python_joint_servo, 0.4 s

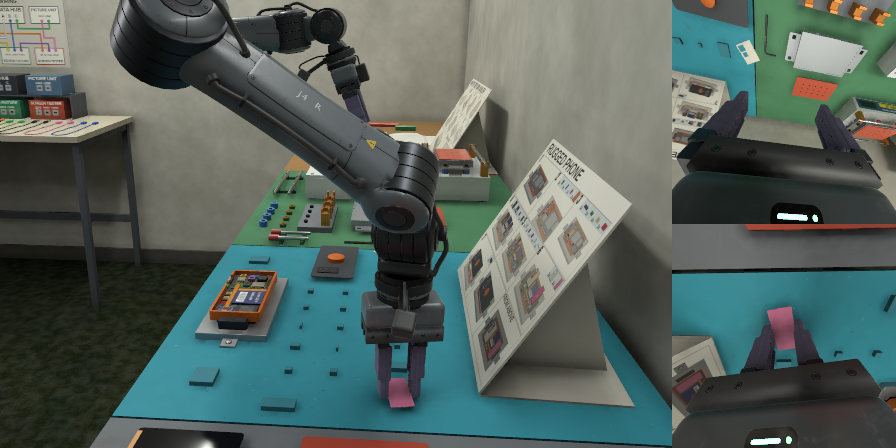R joints 10 43 -38 70 -51 -35 -21, 347 -390 19, 0 0 -100, -99 -16 0, 29. L joints -41 -3 3 139 -8 -79 3, 276 248 256, 34 0 -94, 0 100 0, 94. Torso joints 744. Base. Camera 313 -1079 458, -6 95 -31, 100 7 1
right.servo_j([0.169, 0.756, -0.669, 1.225, -0.897, -0.614, -0.372])
right.gripper.move(0.029)
left.servo_j([-0.708, -0.051, 0.058, 2.432, -0.135, -1.370, 0.056])
left.gripper.move(0.094)
torso.move(0.744)
base.move(0.000, 0.000, 0.000)

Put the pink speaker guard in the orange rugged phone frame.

right.servo_j([0.162, 0.780, -0.651, 1.278, -0.937, -0.626, -0.331])
right.gripper.move(0.026)
left.servo_j([-0.707, -0.055, 0.060, 2.431, -0.136, -1.371, 0.053])
